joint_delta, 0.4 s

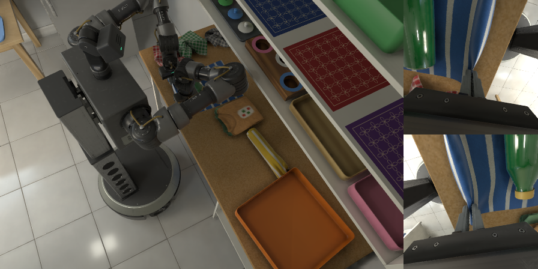R joints 101 7 -112 130 -67 -5 129, 349 -84 878, 0 0 -100, 99 -15 0, 8. L joints 105 7 -118 127 -60 -2 107, 372 88 878, -1 1 -100, -99 15 1, 3. Torso joints 711. Base. Camera -63 -752 2175, 27 35 -90, 82 -57 2

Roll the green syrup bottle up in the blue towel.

R541518527491493558483499 L538513525487491557483497 B500500500
